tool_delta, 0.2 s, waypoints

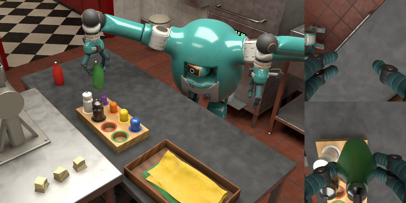R -242 704 1245, 0 100 0, 75 0 66, 48, tips 0 -32 145, 12 32 146, -12 33 146. L 401 718 1042, -1 100 -1, -16 -1 -99, 49, tips 0 34 145, 12 -33 146, -12 -33 146. Base. Camera 902, 0 57 82, 100 0 0

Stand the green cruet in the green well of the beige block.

R467508497500500500485t500522494i500483496m500482496 L500500500500500500501t500499500i500501500m500500500 B500500500
